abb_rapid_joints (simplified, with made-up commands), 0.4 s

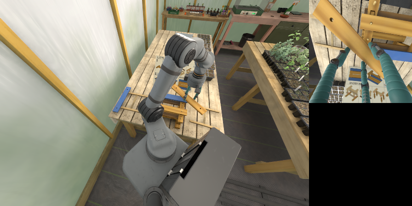R joints 27 71 22 106 -16 61 -105, 153 -416 234, 1 -1 -100, 17 99 -1, 71. Torso joints 788. Base. Camera -9 117 834, 41 -42 -81, -72 -70 0
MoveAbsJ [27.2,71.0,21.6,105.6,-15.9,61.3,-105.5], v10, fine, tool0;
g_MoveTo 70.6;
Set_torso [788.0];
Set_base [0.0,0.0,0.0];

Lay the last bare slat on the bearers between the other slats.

MoveAbsJ [19.1,69.7,15.1,113.8,-15.5,59.7,-113.0], v300, fine, tool0;
g_MoveTo 60.7;
Set_base [0.1,0.1,0.0];
